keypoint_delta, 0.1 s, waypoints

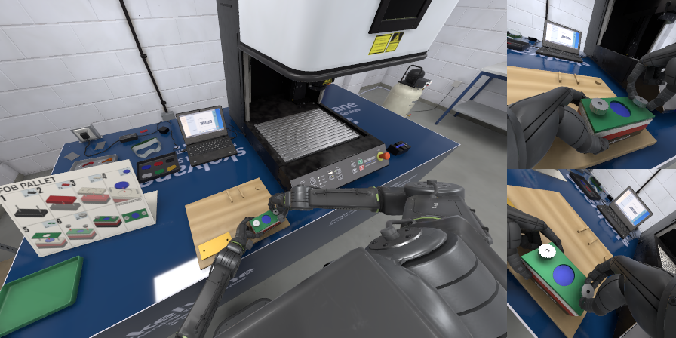R 94 635 347, 6 99 -8, -59 10 80, 22, tips 13 22 104, 20 56 105, 5 57 105, -8 34 48, -19 35 43. L 14 682 301, 75 55 37, 44 0 -90, 53, tips 13 -7 104, 20 -73 105, 5 -73 105, -8 -37 47, -19 -35 42. Base. Head -26 47. Camera 722, 0 73 68, 100 0 0

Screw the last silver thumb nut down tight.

R496496498519501516489501498t500499500i499501500m500501501r500500500l500500499 L500499500492499512507500485t500480498i499512500m500512498r500501501l500500501 B500500500 E499498
